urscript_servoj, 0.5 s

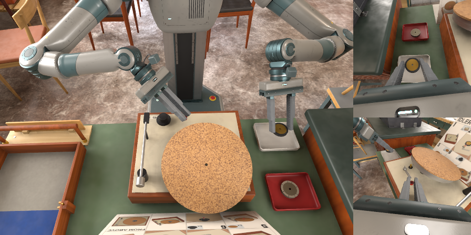R joints 65 45 -75 134 -136 53 39, 553 -20 908, 48 67 -57, 81 -58 0, 13. L joints 41 56 -47 137 -147 95 68, 574 314 849, 64 8 -77, 13 -99 0, 52. Torso joints 621. Base. Camera 1012 -30 1514, -60 -2 -80, 1 100 -4
servoj([1.1361, 0.7907, -1.3029, 2.3412, -2.3762, 0.9325, 0.6835]) # right
rq_move(229) # right
servoj([0.7151, 0.9761, -0.8148, 2.3912, -2.5609, 1.6518, 1.1816]) # left
rq_move(151) # left
set_torso([0.621])
set_base([0.000, 0.000, 0.0000])

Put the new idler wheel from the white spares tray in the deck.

servoj([1.1380, 0.7904, -1.3023, 2.3424, -2.3743, 0.9341, 0.6842]) # right
rq_move(255) # right
servoj([0.8664, 0.9749, -0.7621, 2.4225, -2.3211, 1.6429, 1.0183]) # left
rq_move(170) # left
set_base([0.000, 0.000, -0.0003])
